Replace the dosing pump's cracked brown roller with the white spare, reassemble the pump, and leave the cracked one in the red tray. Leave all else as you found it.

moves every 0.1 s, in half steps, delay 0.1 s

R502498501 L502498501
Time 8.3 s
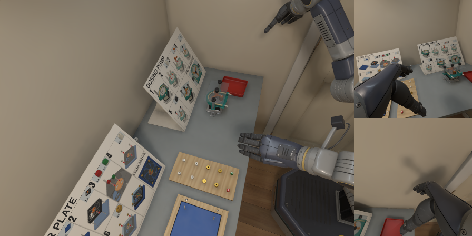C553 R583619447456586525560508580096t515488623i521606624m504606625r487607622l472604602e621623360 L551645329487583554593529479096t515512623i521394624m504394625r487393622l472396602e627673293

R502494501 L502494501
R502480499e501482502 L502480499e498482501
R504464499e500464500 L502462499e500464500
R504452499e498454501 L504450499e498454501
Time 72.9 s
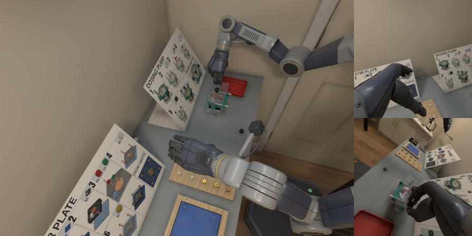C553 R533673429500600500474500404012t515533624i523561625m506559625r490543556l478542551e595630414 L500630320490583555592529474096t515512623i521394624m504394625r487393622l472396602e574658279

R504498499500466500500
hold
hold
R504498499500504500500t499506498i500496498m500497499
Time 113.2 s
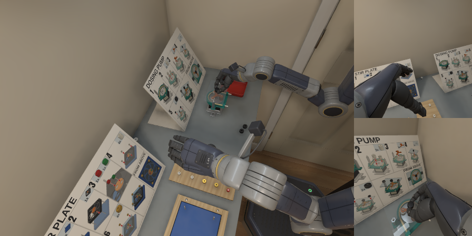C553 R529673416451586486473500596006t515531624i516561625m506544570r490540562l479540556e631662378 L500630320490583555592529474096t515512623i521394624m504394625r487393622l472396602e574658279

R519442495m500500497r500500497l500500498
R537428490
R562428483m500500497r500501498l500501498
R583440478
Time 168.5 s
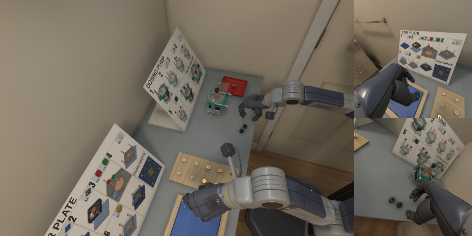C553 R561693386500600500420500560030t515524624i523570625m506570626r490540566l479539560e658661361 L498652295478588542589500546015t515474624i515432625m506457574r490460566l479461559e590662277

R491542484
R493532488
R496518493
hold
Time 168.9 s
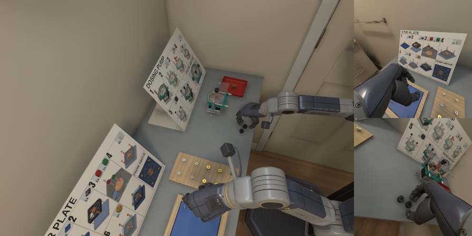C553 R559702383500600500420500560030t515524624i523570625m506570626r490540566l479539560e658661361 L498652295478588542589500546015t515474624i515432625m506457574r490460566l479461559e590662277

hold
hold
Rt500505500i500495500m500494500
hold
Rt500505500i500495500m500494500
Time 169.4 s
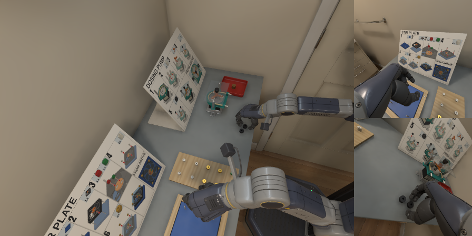C553 R559702383500600500420500560028t515525624i523569625m506568626r490540566l479539560e658661361 L498652295477588542589500546015t515474624i515432625m506457574r490460566l479461559e590662277

Rt500504500i500495500m500494500
Rt500504500i500495500m500494500
Rt500504500i500495500m500494500
R502500501t500499500i500494500m500499499
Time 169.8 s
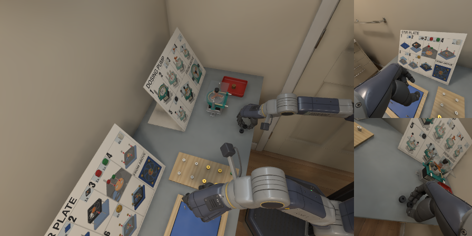C553 R559702383500600500420500560016t515531625i523562626m506560626r490540566l479539560e658661361 L498652295478588542589500546015t515474624i515432625m506457574r490460566l479461559e590662277

Rt500504499i500498499m500497498
Rt501510497i500498498m500496497r500500498l500500498
Rt501512497r500500497l501500497
Ri499497499m500496499r500500497
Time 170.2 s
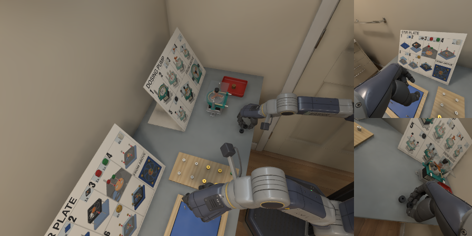C553 R559702383500600500420500560014t515531625i524560625m506559625r490540566l479539559e658661361 L498652295478588542589500546015t515474624i515432625m506457574r490460566l479461559e590662277

R502498499t501509498i499496499r500500497l501501497
R502490499500496500500i499495499r500500497
R500476500500490500500m499494498r500500497l500500498
R499464502500480500500r500500497l500500498
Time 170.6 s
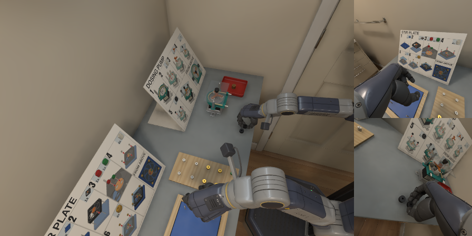C553 R559701383501600500419500558013t515532624i524560625m507559626r490540561l479540555e658661361 L498652295478588542589500546015t515474624i515432625m506457574r490460566l479461559e590662277

R500460506501470502500
R498460509499464502500r500501497l500501498
R495462512498462501500
R493462514500462500500
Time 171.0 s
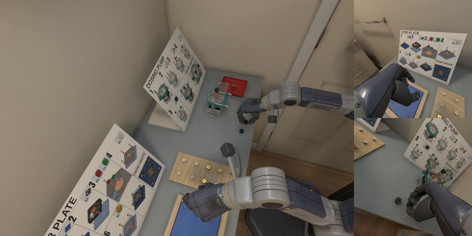C553 R558693385500600500408500538012t516532624i524560625m506558626r490541558l479541553e656662362 L498652295477588542589500546015t515474624i515432625m506457574r490460566l479461559e590662277

R492464517500462500500m500496498r499501499l500501498
R491466519500462500500
R491468521500462500500
R490470523500462500500r500501499
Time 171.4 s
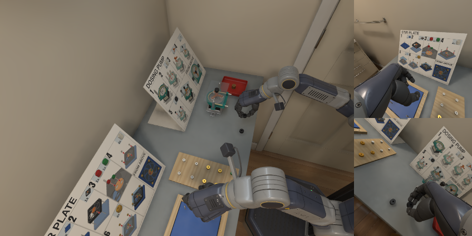C553 R556685389500600500401500511013t515532624i524560625m506559626r490542557l478542551e649663366 L498652295478588542589500546015t515474624i515432625m506457574r490460566l479461559e590662277

R488470524500462500500
R488472524500462500500
R489474528500464500500
R487476528500464500500
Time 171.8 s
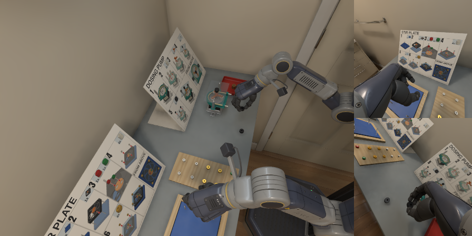C553 R553679394500600500402500482013t515532624i524560625m506559625r490542556l478542551e638663375 L498652295477588542589500546015t515474624i515432625m506457574r490460566l479461559e590662277

R485478529500462500500
R485478529500462500500
R485478529500464500500
R485480531500464500500
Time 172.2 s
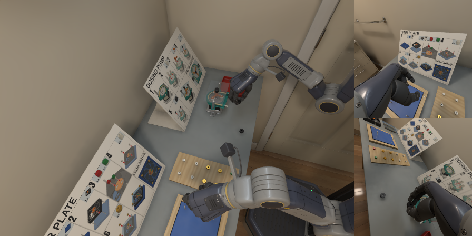C553 R550675399500600500409500458013t515532624i524560625m506559625r490542556l478542551e631661383 L498652295477588542589500546015t515474624i515432625m506457574r490460566l479461559e590662277

R485482531500462500500
R485484531500462500500t500510497
R485484531500464500500t501512496i499495498m500495498
R484484531500464500500t501513496i499494498m500494498
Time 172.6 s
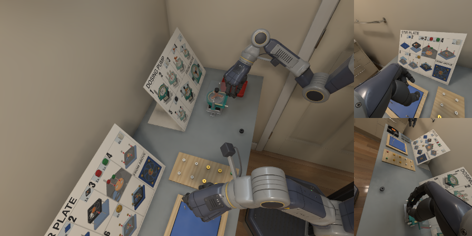C553 R545671407500600500427500432012t515532624i524560625m506559626r490542556l478542551e619655396 L498652295477588542589500546015t515474624i515432625m506457574r490460566l479461559e590662277

R484486531500462500500
R484488531500462500500t501511496
R484490531501462502500t501512496m500493497
R482490532501464502500
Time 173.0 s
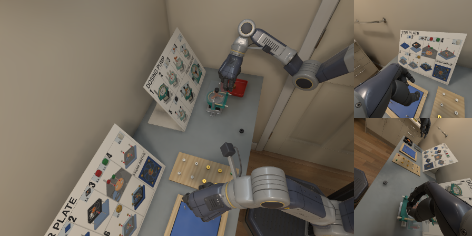C553 R542668413500600500446500416012t515532624i524560625m506559626r490542556l478542551e613648404 L498652295477588542589500546015t515474624i515432625m506457574r490460566l479461559e590662277

R484492533500464500500
R484494533500462500500
R482496534500462500500
R482500534502462499500
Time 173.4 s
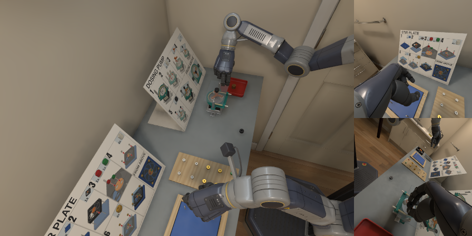C553 R538667421500600499472500404012t515532624i524560625m506559626r490542556l478542551e604637412 L498652295477588542589500546015t515474624i515432625m506457574r490460566l479461559e590662277

R484506531502462499500
R488512524501468502500
R494520516501476502500
R498520509500486500500
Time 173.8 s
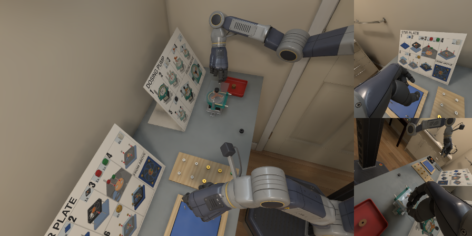C553 R533669428500600500501500400012t515532624i524560625m506559626r490542556l478542551e593621416 L498652295477588542589500546015t515474624i515432625m506457574r490460566l479461559e590662277

R501510502500494500500
hold
hold
R503498497
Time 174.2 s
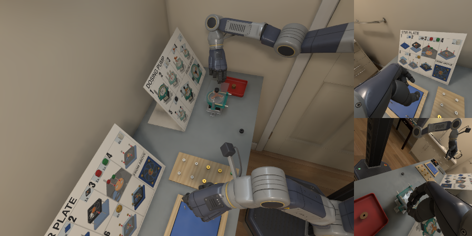C553 R533671429500600500506500400012t515532624i524560625m506559626r490542556l478542551e591619416 L498652295477588542589500546015t515474624i515432625m506457574r490460566l479461559e590662277

hold
R503500495
R502502493
R503504495
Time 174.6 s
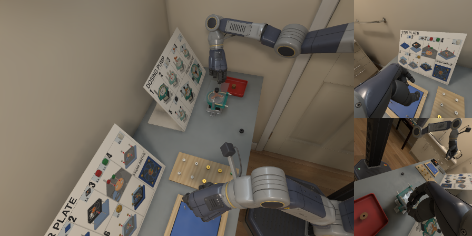C553 R533672429500600500505500400012t515532624i524560625m506559626r490542556l478542551e592619416 L498652295478588542589500546015t515474624i515432625m506457574r490460566l479461559e590662277

R501506496
R503506497500506500500
R503502497500518500500
R503500497500536500500
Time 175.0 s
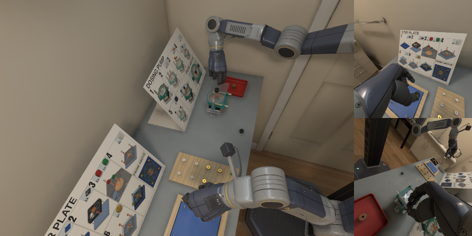C553 R533673428500600500499500400012t515532624i524559625m506558626r490542556l478542551e593622416 L498652295478588542589500546015t515474624i515432625m506457574r490460566l479461559e590662277

R504500499500556500500
R504500499502578499500t503513496
R504500499502598499500
R506500498500608500500e573588456
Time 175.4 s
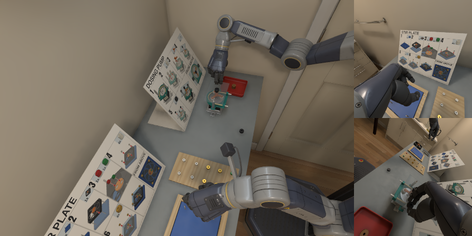C553 R533673428500600501447501415012t515532624i524559625m506559626r490542556l478542551e605638412 L498652295478588542589500546015t515474624i515432625m506457574r490460566l479461559e590662277

R506500498500612500500
R505500497500612500500
R505500497500612500500
R505502497500612500500
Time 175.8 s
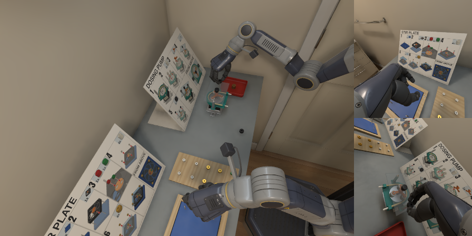C553 R533673429500600500402500482012t515533624i524560625m506559626r490542556l478542551e618653399 L498652295478588542589500546015t515474624i515432625m506457574r490460566l479461559e590662277

R505502497500612500500
R505500495502612499500
R503502495501612498500t504511497i498493498m499491496
R503502495499610498500
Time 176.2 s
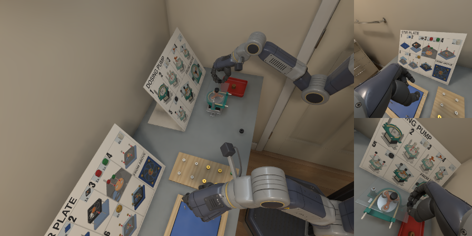C553 R533673428500600500415500553012t515534623i524561625m506560626r490542556l478542551e620657390 L498652295478588542589500546015t515474624i515432625m506457574r490460566l479461559e590662277

R503500497501612498500
R503500497501612498500
R501500498501612498500t500510497i498491497m500493497
R501500498501612498500
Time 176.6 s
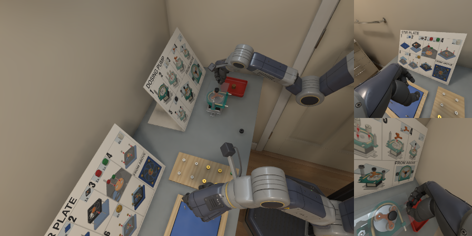C553 R533673428499600499481500598012t518533624i524561626m506558625r490542556l478542551e611655387 L498652295477588542589500546015t515474624i515432625m506457574r490460566l479461559e590662277

R501500498500612500500
R501500498500612500500
R502500499500612500500
R502498499500586500500t500512497i499493498m500495498
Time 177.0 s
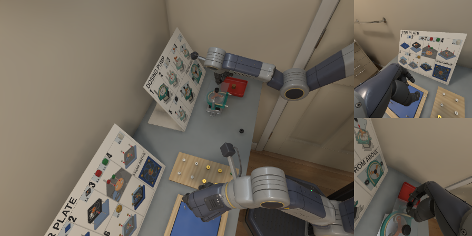C553 R533673428499600500569500572012t517532624i523560625m506558625r490542556l478542551e588638385 L498652295477588542589500546015t515474624i515432625m506457574r490460566l479461559e590662277

R502498499499540498500
R502500499500510500500t500511497i499495498m500496498
R504500499t500508498
hold
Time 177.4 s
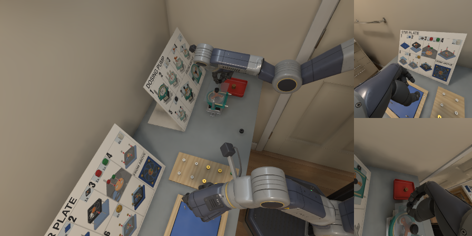C553 R533673428500600500581500558012t516532624i523560625m506558625r490542556l478542551e584633386 L498652295477588542589500546015t515474624i515432625m506457574r490460566l479461559e590662277

Rt500509498
R502500499500498500500t500505499i500498500m500498500
R501498498500494500500t500501500i500500501m500500501
R503498497500482500500t500499500i500502500m500501500
R504500499500466500500t500497500i500502499m500502499
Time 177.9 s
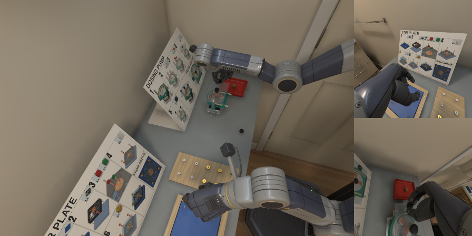C553 R533673428500600500579500561014t516531625i523561626m506559626r490542556l478542551e585635386 L498652295478588542589500546015t515474624i515432625m506457574r490460566l479461559e590662277

R502500499500444500500t500496499i500503499m500503499
R502500501500418500500t500497500m500503500
R504498501500402500500t500499500
R504498499500396500500m500503500r500499501l500499501
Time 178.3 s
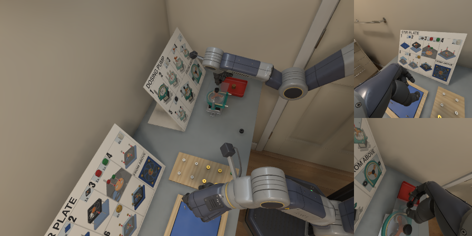C553 R533673428500600500540500592021t516527624i523564625m506562625r490542556l478542551e598647385 L498652295478588542589500546015t515474624i515432625m506457574r490460566l479461559e590662277

R504500499500396500500r500497503
R504500499500396500500t499501500r500498506l501498505
R502498499500396500500l501499504
R502498499500396500500r500500503
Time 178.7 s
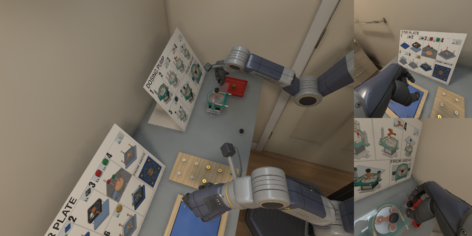C553 R534673428500600500464501593022t515528624i523565625m506565625r490540561l479540554e614656386 L498652295478588542589500546015t515474624i515432625m506457574r490460566l479461559e590662277

R502498499501394502500r500500502l500500502
R502500501501394502500r500500502
R502500501500396500500r500500502l500500502
R503500503500396500500r500500502l500500502
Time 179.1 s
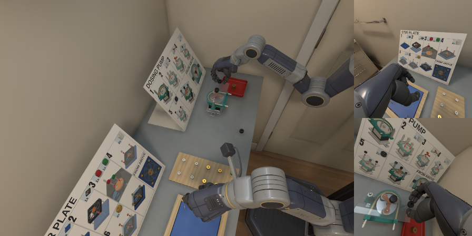C553 R534673428500600500409500540022t515528624i523565625m506565625r490540564l478540557e619657390 L498652295477588542589500546015t515474624i515432625m506457574r490460566l479461559e590662277

R502498501498396501500r500500502
R501498502498394501500l500500501
R501498502500394500500l501500501
R502498499500394500500
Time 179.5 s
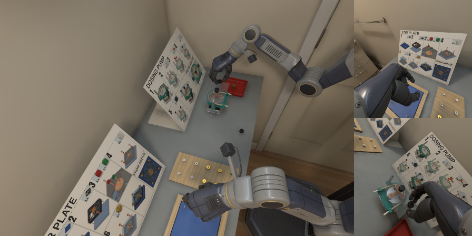C553 R533673428500600500404500473022t515528624i523565625m506565625r490540566l478540558e616652399 L498652295477588542589500546015t515474624i515432625m506457574r490460566l479461559e590662277

R501498498500394500500
R502498499500396500500
R499498498500402500500
R499496498500410500500
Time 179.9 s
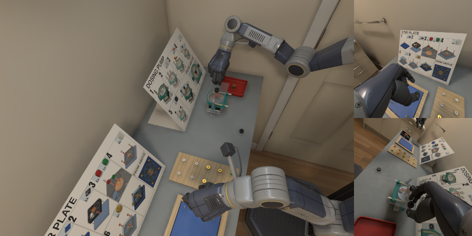C553 R533673429500600501459500409022t515528624i523565625m506565625r490540566l479540559e601632414 L498652295477588542589500546015t515474624i515432625m506457574r490460566l479461559e590662277

R501498498500420500500
R503498497500450500500
hold
R506500498500498500500
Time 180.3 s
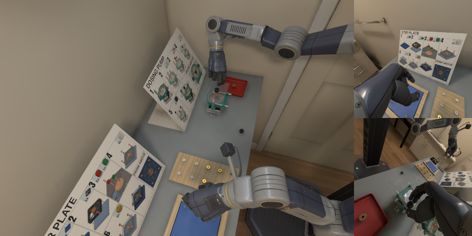C553 R533673429500600500505500400022t515528624i523565625m506565625r490540566l479540559e592620416 L498652295478588542589500546015t515474624i515432625m506457574r490460566l479461559e590662277

hold
Rt500504500i500498500m500497500
Rt500505500i500497500m500495500
R501498498500502500500t500505500i500497501m500495500
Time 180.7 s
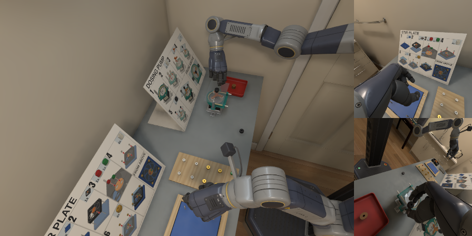C553 R533673429500600500505500400018t515530624i523564625m506564625r490540566l479540559e592620416 L498652295477588542589500546015t515474624i515432625m506457574r490460566l479461559e590662277

R501498498500506500500t500502500i500497501m500495500
R503498497500510500500t500500499i500495500m500500499
R503498497500516500500i500493499m500500499
R504498499500524500500t500505499i500498499m500497499
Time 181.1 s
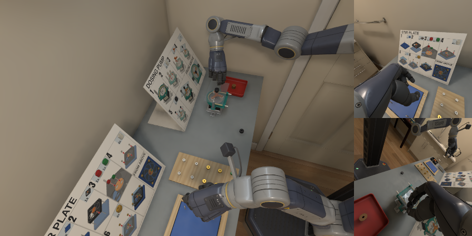C553 R533673428500600500500500400015t515531625i524560626m506561625r490540566l479540559e593623416 L498652295478588542589500546015t515474624i515432625m506457574r490460566l479461559e590662277

R502500499500542500500t501510498i499498499m500495499r500500499l500500499
R502500499500558500500t501511498i499497499m500495499r500500497l500500497
R504500499501580502500
R504500499500600500500t502510497i499495498m500494498r500500497l501500498
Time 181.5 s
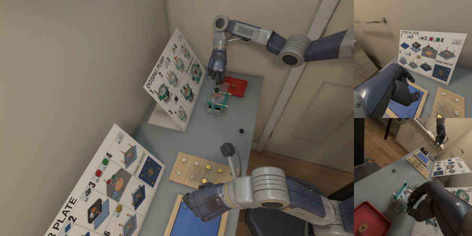C553 R533673429500600500465500406013t515533624i524560626m506560626r490540564l479540557e603636413 L498652295478588542589500546015t515474624i515432625m506457574r490460566l479461559e590662277

R504500499500610500500t502511497r500500497l501501498
R503500497500612500500t502512497i499494498m499492497l501501498e561572440
R503500497500610500500r500500497l500500498
R503500497500610500500l500500498
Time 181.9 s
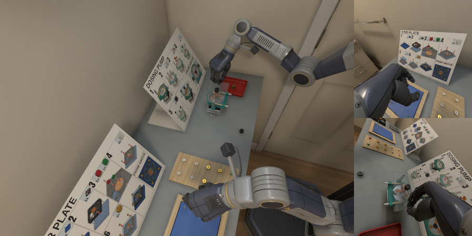C553 R533673429500600500408500461012t515533624i524560625m506561626r490540561l479540555e616652400 L498652295478588542589500546015t515474624i515432625m506457574r490460566l479461559e590662277

R503500497500612500500r500501497l500500498
R503500497502612499500
R503500497501610498500r500501498l500501498
R503500497499610498500
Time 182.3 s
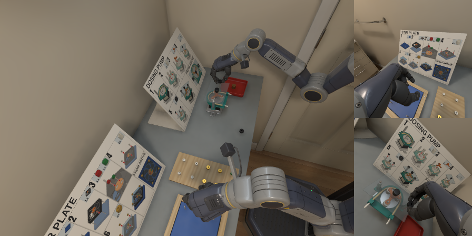C553 R533673428500600500409500542012t515534624i524561626m506561626r490541558l479540552e620657389 L498652295478588542589500546015t515474624i515432625m506457574r490460566l479461559e590662277

R501500498500612500500
R501500498501612498500t502510497i498492497m500492496r499501499
R501500498501612498500
R502500499501612498500
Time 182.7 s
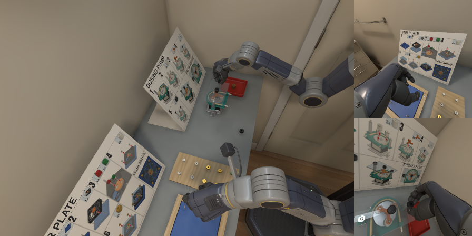C553 R533673428500600499470500595011t516534625i524561626m506560625r490541556l478541551e609654386 L498652295477588542589500546015t515474624i515432625m506457574r490460566l479461559e590662277

R502498499500610500500t500511497r500502499
R502498499500610500500
R502498499500612500500
R502498499500606500500t500512496i499494498m500494498
